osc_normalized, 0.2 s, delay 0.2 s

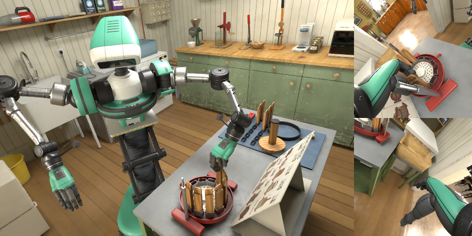R 367 -346 136, 0 -1 -100, 96 26 0, 96, tips 15 -12 123, 21 105 125, 4 106 125, -12 107 122, -28 104 102. L 535 239 157, 0 -1 -100, -18 98 -1, 9, tips 15 -36 124, 24 -60 125, 6 -60 125, -10 -42 56, -22 -42 51. Base. Camera 1110 -140 808, -81 30 -50, 41 91 -10

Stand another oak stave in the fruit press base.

[0.000, 0.000, 0.000, 0.000, 0.000, 0.000, -1.00, 0.000, 0.000, 0.000, 0.000, 0.000, 0.000, 0.000, 0.000, 0.000, 0.000, 0.000, 0.000, 0.000, 0.000, 0.000, -0.001, 0.001, -0.011, 0.000, 0.000, 0.000, 0.81, -0.007, 0.075, 0.022, 0.008, -0.053, 0.018, 0.001, -0.041, 0.016, 0.002, 0.007, 0.002, 0.000, 0.000, 0.000, 0.000, 0.000, 0.000]
